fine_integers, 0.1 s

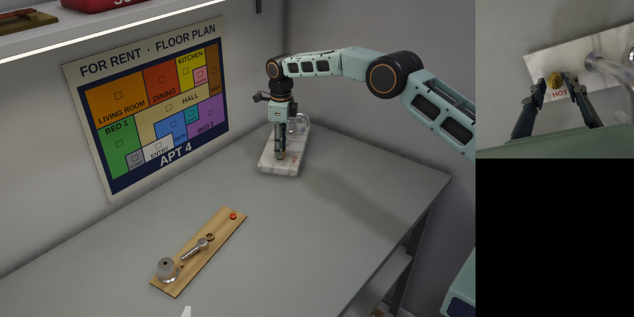R 707 -84 73, 1 0 -100, 47 -88 0, 42. Base. Camera 47 714 757, 61 -55 -57, -70 -71 -6
70729,-8387,7303,30477,7581,107,4241,0,0,0

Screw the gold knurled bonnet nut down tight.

70811,-8329,7203,29848,9681,-20,4241,-10,23,-1
